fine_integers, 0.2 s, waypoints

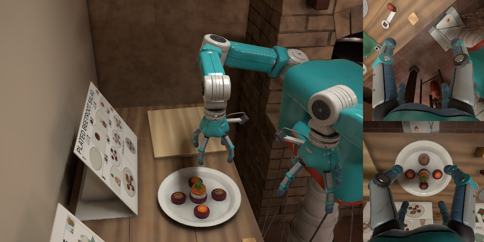R 439 -5 191, -1 0 -100, 78 62 -1, 105, tips 0 -59 123, 58 0 124, 0 59 124, -59 0 123. L 298 274 277, 0 0 -100, 0 -100 0, 126, tips 0 73 123, 73 0 123, 0 -73 123, -73 0 123. Base. Camera 730 781 835, -20 -82 -54, -97 24 0
43863,-482,19113,-13660,-28213,35,10466,0,-5923,12326,5850,0,12358,0,5883,12355,-5878,0,12342,29846,27429,27743,31414,14,-26,12610,0,7273,12312,7279,0,12309,0,-7277,12309,-7280,0,12308,0,0,0

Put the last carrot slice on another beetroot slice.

43779,-314,19153,-13651,-28215,15,10538,0,-5942,12322,5886,0,12353,0,5919,12350,-5915,0,12336,29854,27416,27741,31413,15,-17,12610,0,7273,12312,7279,0,12309,0,-7277,12310,-7280,0,12308,-17,-4,2
